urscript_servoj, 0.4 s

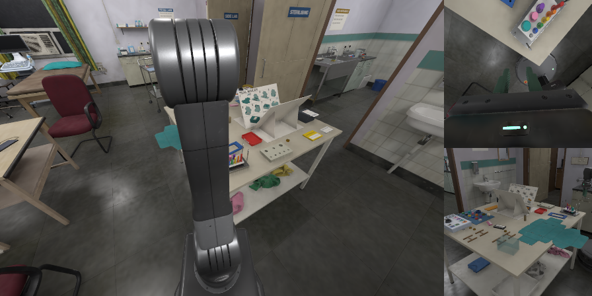R joints -9 18 93 0 69 35, 469 1 232, 1 0 -100, -43 -90 0, 32. Torso joints 443. Base. Head -4 40. Camera -85 -6 674, 76 -5 -64, -7 -100 0
servoj([-0.1652, 0.3063, 1.6223, -0.0041, 1.2062, 0.6111])
rq_move(180)
set_torso([0.443])
set_base([0.000, 0.000, 0.0000])
set_head([-0.0698, 0.6997])

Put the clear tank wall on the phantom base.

set_base([0.027, 0.106, -0.2489])
set_head([-0.0677, 0.6994])
